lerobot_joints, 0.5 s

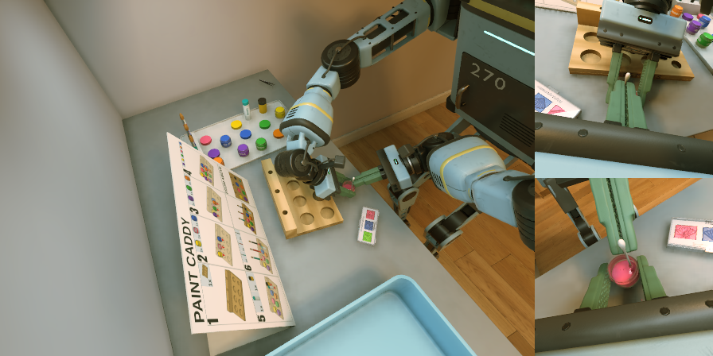R joints 97 10 -94 48 -57 98 -122, 468 -54 20, -71 27 -65, 36 93 -1, 35. L joints 110 6 -127 118 2 -86 -60, 456 -40 59, 84 -31 -44, -35 -94 0, 1. Torso joints 412. Base. Camera 818 269 683, -19 -56 -80, -90 43 -8
{"right_j1.pos": 97.1, "right_j2.pos": 9.7, "right_j3.pos": -94.0, "right_j4.pos": 48.3, "right_j5.pos": -57.1, "right_j6.pos": 98.4, "right_j7.pos": -121.5, "right_grip.pos": 32, "left_j1.pos": 110.0, "left_j2.pos": 6.3, "left_j3.pos": -126.9, "left_j4.pos": 118.2, "left_j5.pos": 1.9, "left_j6.pos": -85.7, "left_j7.pos": -59.9, "left_grip.pos": 1, "t1.pos": 411.6, "forward.pos": 0.0, "left.pos": 0.0, "turn_left.pos": 0.0}

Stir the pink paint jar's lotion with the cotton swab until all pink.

{"right_j1.pos": 97.3, "right_j2.pos": 10.0, "right_j3.pos": -94.0, "right_j4.pos": 48.9, "right_j5.pos": -57.0, "right_j6.pos": 98.3, "right_j7.pos": -121.2, "right_grip.pos": 28, "left_j1.pos": 110.8, "left_j2.pos": 5.9, "left_j3.pos": -126.7, "left_j4.pos": 116.5, "left_j5.pos": 2.7, "left_j6.pos": -84.1, "left_j7.pos": -59.9, "left_grip.pos": 0, "t1.pos": 410.6, "forward.pos": 0.1, "left.pos": -0.2, "turn_left.pos": 0.0}
